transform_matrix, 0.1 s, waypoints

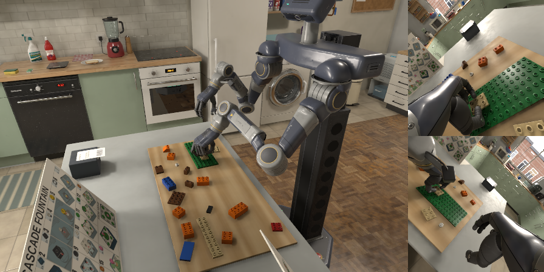R 381 -260 127, 0 0 -100, 98 21 0, 48, tips 15 15 124, 24 78 125, 6 78 125, -10 40 66, -21 39 60. L 472 -35 33, -2 0 -100, -100 -2 2, 11, tips 18 -28 107, 18 -63 108, 6 -45 63, -10 -43 56, -22 -41 51. Base. Camera 767 972 699, -25 -84 -47, -95 30 -3
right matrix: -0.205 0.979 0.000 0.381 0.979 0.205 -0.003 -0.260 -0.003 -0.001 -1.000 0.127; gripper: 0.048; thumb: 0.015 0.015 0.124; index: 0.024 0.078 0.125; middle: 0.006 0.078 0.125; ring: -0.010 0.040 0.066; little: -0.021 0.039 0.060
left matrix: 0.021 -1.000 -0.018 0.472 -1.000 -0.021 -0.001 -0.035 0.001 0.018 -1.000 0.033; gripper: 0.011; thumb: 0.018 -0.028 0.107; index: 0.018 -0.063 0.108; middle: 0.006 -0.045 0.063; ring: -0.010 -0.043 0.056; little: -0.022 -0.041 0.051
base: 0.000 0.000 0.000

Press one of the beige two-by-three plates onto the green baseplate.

right matrix: -0.205 0.979 0.000 0.381 0.979 0.205 -0.004 -0.260 -0.004 -0.001 -1.000 0.127; ring: -0.010 0.041 0.066; little: -0.021 0.039 0.059
left matrix: 0.021 -1.000 -0.018 0.471 -1.000 -0.021 -0.001 -0.035 0.000 0.018 -1.000 0.024; gripper: 0.000; thumb: 0.018 -0.038 0.102; index: 0.020 -0.051 0.102; middle: 0.006 -0.044 0.064; ring: -0.010 -0.044 0.055; little: -0.021 -0.041 0.051
